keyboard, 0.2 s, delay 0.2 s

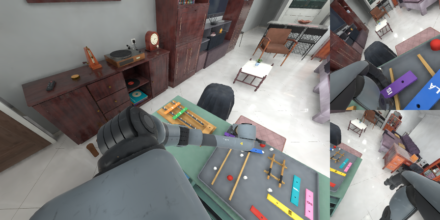R 488 211 -389, 0 100 0, 88 0 47, 96, tips 17 -13 122, 29 106 123, 6 107 125, -18 107 121. L 466 657 386, 0 100 -1, -47 -1 -88, 23, tips 17 -26 124, 25 -66 125, 6 -66 125, -13 -40 66. Base. Head 62 46. Camera 681, 0 72 70, 100 0 0

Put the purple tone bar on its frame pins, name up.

L> r5 x17 thumb 1 -8 -3 index -1 4 -1 middle 0 3 -2 ring 0 0 -2
